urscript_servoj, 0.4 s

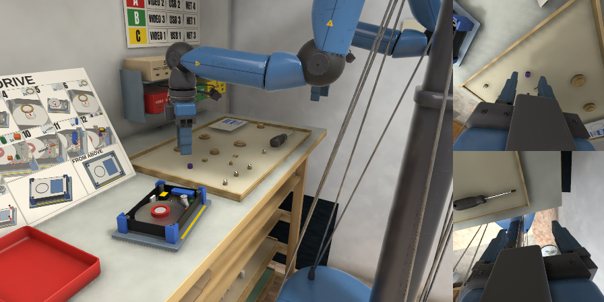R joints 4 -35 137 0 -102 -1, 220 -226 152, 0 0 -100, -6 -100 0, 94. L joints 9 2 94 0 -96 37, 443 270 71, 0 0 -100, 71 -70 -1, 44. Torso joints 845. Base. Camera -31 899 360, 45 -82 -36, -87 -49 2
servoj([0.0677, -0.6102, 2.3951, -0.0037, -1.7858, -0.0117]) # right
rq_move(0) # right
servoj([0.1485, 0.0297, 1.6357, -0.0036, -1.6688, 0.6398]) # left
rq_move(136) # left
set_torso([0.845])
set_base([0.000, 0.000, 0.0000])

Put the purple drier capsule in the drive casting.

servoj([0.0694, -0.6098, 2.3947, -0.0032, -1.7859, -0.0132]) # right
servoj([0.1497, 0.0284, 1.6227, 0.0012, -1.6525, 0.6367]) # left
set_base([0.000, 0.000, -0.0003])
